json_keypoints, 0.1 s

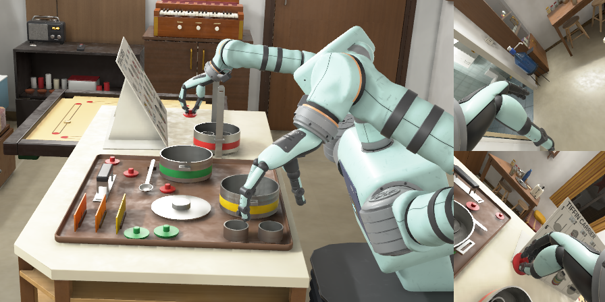R 529 -535 136, 8 -2 -100, 98 -16 8, 6, tips 13 31 104, 21 49 105, 6 49 105. L 386 429 267, 0 0 -100, -87 -50 0, 81, tips 13 10 103, 18 -89 104, 3 -90 105. Base. Camera 485 1281 640, -3 -94 -33, -100 2 5
{"right": {"points": [520.4, -532.4, 256.1, 516.8, -532.5, 135.5, 542.2, -536.6, 137.5], "thumb": [13.0, 30.9, 104.3], "index": [20.7, 49.2, 105.2], "middle": [5.7, 49.3, 105.2]}, "left": {"points": [385.8, 428.6, 387.4, 342.6, 403.9, 267.3, 429.6, 454.3, 267.6], "thumb": [12.7, 10.4, 103.3], "index": [17.8, -89.1, 104.2], "middle": [3.4, -89.6, 105.2]}, "base": [0.0, 0.0, 0.000]}

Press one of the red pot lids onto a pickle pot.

{"right": {"points": [479.5, -553.6, 248.7, 477.7, -553.6, 128.3, 497.5, -555.6, 129.7], "thumb": [13.8, 43.8, 99.6], "index": [19.3, 43.3, 103.3], "middle": [5.2, 42.2, 101.8]}, "left": {"points": [386.1, 428.7, 387.5, 342.9, 403.9, 267.3, 429.9, 454.3, 267.7]}, "base": [0.0, 0.2, 0.000]}
